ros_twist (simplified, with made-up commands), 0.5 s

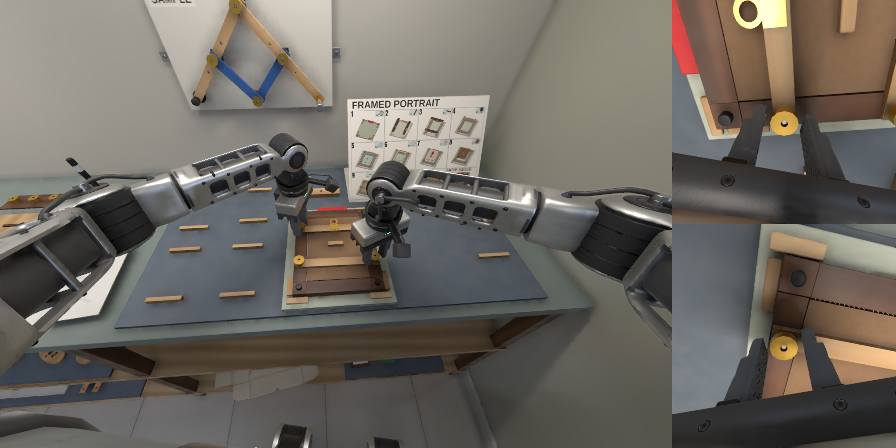R 447 -45 61, 0 0 -100, -57 82 -1, 34. L 520 145 61, 0 0 -100, -99 13 0, 34. Base. Head 6 48. Camera 118 9 525, 67 7 -74, 11 -99 0

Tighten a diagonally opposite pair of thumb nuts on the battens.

right_twist: {linear: {x: -0.001, y: -0.001, z: 0.001}, angular: {x: -0.01, y: 0.00, z: 2.12}}
right_gripper: {position: 0.034}
left_twist: {linear: {x: 0.000, y: 0.000, z: 0.001}, angular: {x: 0.01, y: 0.00, z: 2.07}}
left_gripper: {position: 0.034}
cmd_vel: {linear: {x: 0.000, y: 0.000}, angular: {z: 0.000}}
head: {pan: 0.00, tilt: 0.00}
